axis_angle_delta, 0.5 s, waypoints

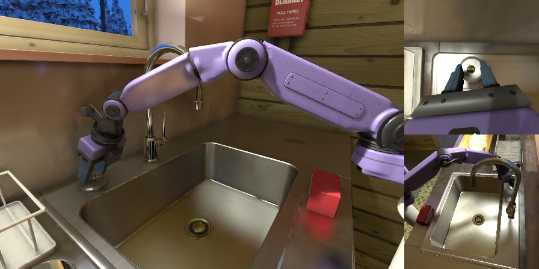R 704 261 944, 50 10 -86, 20 -98 0, 40. Camera 218 477 1215, 53 -78 -33, -82 -57 3

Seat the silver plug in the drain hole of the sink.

position: 0.1 0.1 -0.7; rotation: -0.63 0.75 -0.20 0.3; gripper: 1.5
